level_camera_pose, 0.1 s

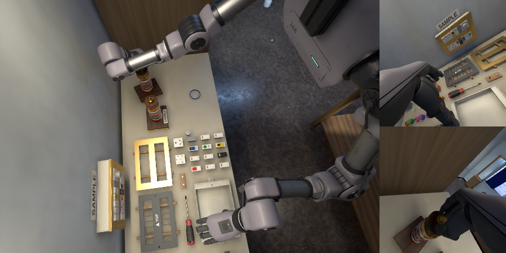R -234 840 619, 0 100 0, 67 0 74, 19, tips 15 30 124, 22 63 125, 5 64 125, -12 42 56, -28 40 51. L 85 804 -31, 0 100 0, 95 0 30, 96, tips 15 12 123, 26 -105 124, 5 -106 125, -16 -106 122, -40 -102 103. Base. Camera 1062, 0 93 36, 100 0 0
R442710405500600500567500574019t500500500i500500500m500500500r500500500l500500500 L521701242500600500595500530096t500500500i500500500m500500500r500500500l500500500 B500500500

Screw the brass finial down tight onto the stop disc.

R442710405500600500562500578017
